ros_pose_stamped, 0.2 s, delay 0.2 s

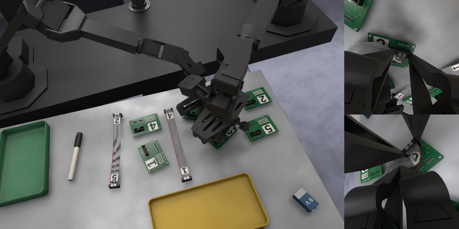R 427 91 16, 68 29 -67, 6 -94 -34, 0. L 458 69 31, -2 -2 -100, 49 -87 1, 24. Camera 762 -80 630, -55 8 -83, 27 96 -9
right_pose: {position: {x: 0.4266, y: 0.0910, z: 0.0164}, orientation: {x: -0.914, y: 0.035, z: -0.366, w: 0.173}}
right_gripper: {position: 0.0000}
left_pose: {position: {x: 0.4581, y: 0.0693, z: 0.0308}, orientation: {x: 0.968, y: 0.252, z: -0.014, w: 0.009}}
left_gripper: {position: 0.0237}

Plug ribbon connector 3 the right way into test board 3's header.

right_pose: {position: {x: 0.4267, y: 0.0909, z: 0.0164}, orientation: {x: -0.914, y: 0.035, z: -0.366, w: 0.173}}
left_pose: {position: {x: 0.4581, y: 0.0693, z: 0.0309}, orientation: {x: 0.968, y: 0.252, z: -0.014, w: 0.009}}
left_gripper: {position: 0.0387}
